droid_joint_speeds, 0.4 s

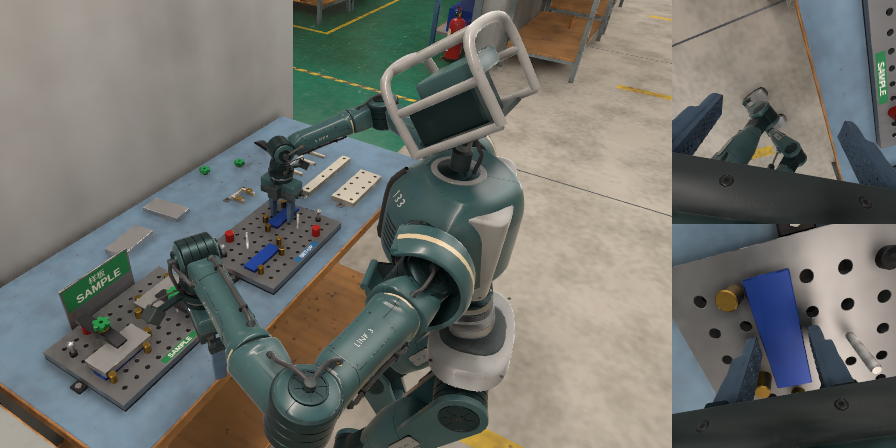R joints 85 48 -101 90 -93 76 -35, 497 -264 37, -1 0 -100, -98 21 1, 45. L joints 115 77 -107 117 99 -95 86, 373 349 195, 0 0 -100, 72 -70 0, 110. Torso joints 388. Base. Camera -1 888 941, 22 -77 -60, -95 -31 5

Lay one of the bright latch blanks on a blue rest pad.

[0.19, 0.06, 0.10, 0.10, 0.12, 0.24, 0.01, 0.54, 0.00, 0.00, 0.00, 0.00, 0.00, 0.00, 0.00, 0.00, 0.000, 0.000, 0.000, 0.000]
